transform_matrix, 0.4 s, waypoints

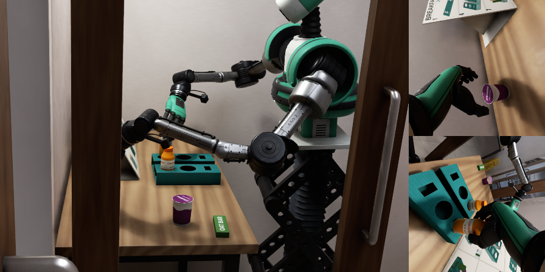R 455 -110 120, 47 11 -88, -25 97 -1, 37, tips 16 21 124, 21 73 126, 4 72 125, -12 66 122, -27 69 109. L 645 242 112, 49 25 -84, -47 88 -1, 81, tips 15 1 124, 21 -95 125, 4 -95 126, -13 -96 122, -27 -95 107. Base. Camera 466 1771 699, -7 -95 -29, -100 6 6
right matrix: -0.848 -0.253 0.466 0.455 -0.227 0.967 0.112 -0.110 -0.479 -0.011 -0.878 0.120; gripper: 0.037; thumb: 0.016 0.021 0.124; index: 0.021 0.073 0.126; middle: 0.004 0.072 0.125; ring: -0.012 0.066 0.122; little: -0.027 0.069 0.109
left matrix: -0.736 -0.469 0.489 0.645 -0.398 0.883 0.247 0.242 -0.548 -0.012 -0.837 0.112; gripper: 0.081; thumb: 0.015 0.001 0.124; index: 0.021 -0.095 0.125; middle: 0.004 -0.095 0.126; ring: -0.013 -0.096 0.122; little: -0.027 -0.095 0.107
base: 0.000 0.000 0.000

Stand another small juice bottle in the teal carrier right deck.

right matrix: -0.848 -0.253 0.466 0.457 -0.227 0.968 0.112 -0.107 -0.479 -0.011 -0.878 0.113; gripper: 0.022; thumb: 0.018 0.042 0.119; index: 0.021 0.059 0.123; middle: 0.005 0.066 0.123; little: -0.027 0.068 0.109
left matrix: -0.740 -0.460 0.491 0.645 -0.391 0.888 0.243 0.242 -0.547 -0.012 -0.837 0.112; ring: -0.012 -0.096 0.122; little: -0.028 -0.097 0.107
